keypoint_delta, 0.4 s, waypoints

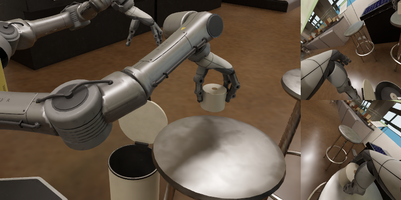R 181 412 762, 0 100 0, 97 0 25, 60, tips 12 13 134, 25 88 136, 6 91 136, -11 84 131. L -23 398 1162, 0 100 0, -100 0 -9, 104, tips 9 10 133, 25 -112 135, 6 -113 135, -11 -113 131. Camera 1296, 1 49 87, 100 -1 0

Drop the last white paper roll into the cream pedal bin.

R420527619516501505484500508t501530494i498483498m500490499r500496499 L500500500500500501500500501
